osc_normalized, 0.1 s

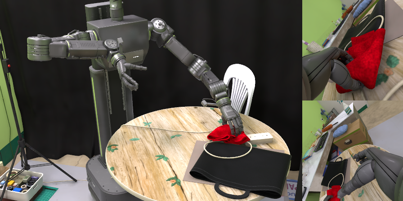R 485 -108 1020, 68 67 -30, 55 -73 -39, 81, tips 13 -10 103, 18 89 104, 3 90 105, -11 90 102, -24 88 86. L 681 213 751, 25 3 -97, -94 25 -24, 55, tips 12 -6 104, 18 -72 105, 3 -75 105, -10 -78 102, -24 -79 90. Camera 1682 -708 1530, -80 43 -42, 49 87 -4

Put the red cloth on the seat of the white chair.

[0.000, 0.000, 0.000, 0.000, 0.000, 0.000, -1.00, 0.000, 0.000, 0.000, 0.000, 0.000, 0.000, 0.000, 0.000, 0.000, 0.000, 0.000, 0.000, 0.000, 0.000, 0.000, 0.000, 0.000, 0.000, 0.000, 0.000, 0.000, -0.13, 0.000, 0.000, 0.000, 0.000, 0.009, 0.000, 0.000, 0.009, 0.000, 0.000, 0.010, 0.000, 0.000, 0.017, 0.001]
